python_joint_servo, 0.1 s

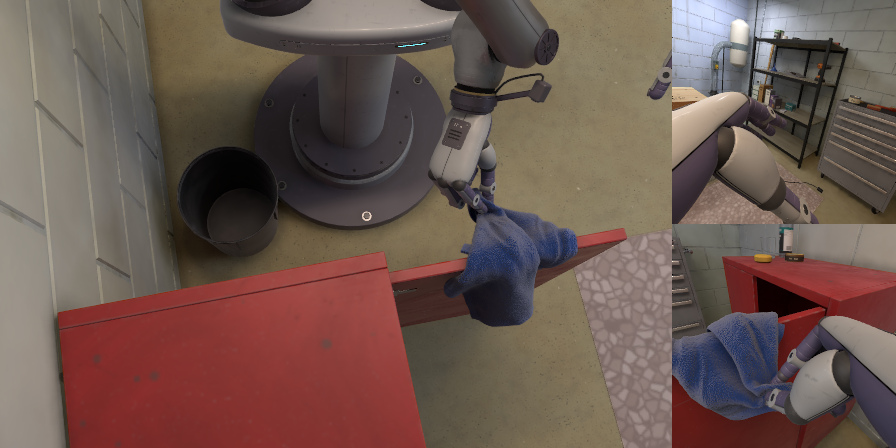R joints -57 59 101 91 -58 -4, 438 153 838, 45 34 -82, 73 -67 12, 0, tips 20 35 137, 22 52 137, 6 32 78, -11 28 70. L joints -6 -20 138 68 -45 -22, 384 382 1093, 80 -5 -60, -29 -91 -31, 106, tips 17 12 136, 28 -115 137, 5 -116 138, -18 -116 134. Camera 706 -72 1818, -24 1 -97, 3 100 0
right.servo_j([-0.987, 1.024, 1.767, 1.584, -1.009, -0.062])
right.gripper.move(0.000)
right.move_thumb(0.020, 0.035, 0.137)
right.move_index(0.022, 0.052, 0.137)
right.move_middle(0.006, 0.032, 0.078)
right.move_ring(-0.011, 0.028, 0.070)
left.servo_j([-0.102, -0.345, 2.408, 1.190, -0.787, -0.382])
left.gripper.move(0.106)
left.move_thumb(0.017, 0.012, 0.136)
left.move_index(0.028, -0.115, 0.137)
left.move_middle(0.005, -0.116, 0.138)
left.move_ring(-0.018, -0.116, 0.134)

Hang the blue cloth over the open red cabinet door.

right.servo_j([-0.976, 1.095, 1.758, 1.544, -1.005, 0.000])
right.move_thumb(0.021, 0.070, 0.122)
right.move_index(0.020, 0.019, 0.116)
right.move_middle(0.005, 0.032, 0.078)
left.servo_j([-0.101, -0.345, 2.408, 1.189, -0.786, -0.382])
